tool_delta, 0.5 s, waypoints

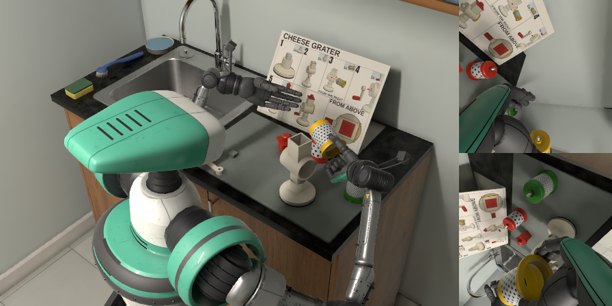R 232 942 1161, -45 -19 87, 8 97 25, 56, tips 15 11 124, 24 84 125, 6 81 125, -10 43 56, -22 42 51. L 124 875 1322, 75 -15 -65, -60 -58 -55, 96, tips 15 12 123, 21 -106 124, 4 -106 126, -13 -106 122, -28 -104 102. Base. Camera 1201, -3 63 77, 100 4 0

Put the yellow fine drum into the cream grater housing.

R476578438484490502485t501520498i499490499m500489498r500499500l501500501 L451504422486449533500t500500500i500500500m500500500r500500500l500500500 B500500500
